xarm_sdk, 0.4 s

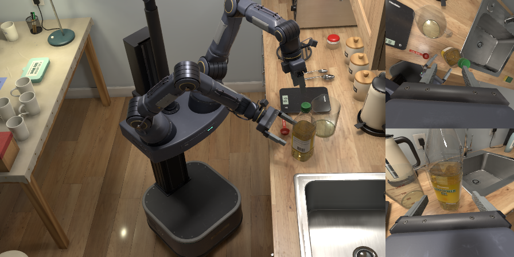R 532 185 107, 87 32 -37, 34 -94 0, 110. L 530 238 316, 30 1 -95, 85 -45 27, 62. Camera 1382 -847 1479, -59 40 -70, 65 76 -11
right.set_servo_cartesian([531.6, 184.8, 107.5, 179.9, -68.5, 20.0])
right.set_gripper_position(850)
left.set_servo_cartesian([529.7, 238.0, 315.7, 164.2, -8.0, 64.7])
left.set_gripper_position(476)

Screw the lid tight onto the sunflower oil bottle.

right.set_servo_cartesian([479.1, 148.3, 120.7, 180.2, -60.5, 19.8])
left.set_servo_cartesian([488.7, 258.1, 323.1, 155.1, -11.8, 66.2])
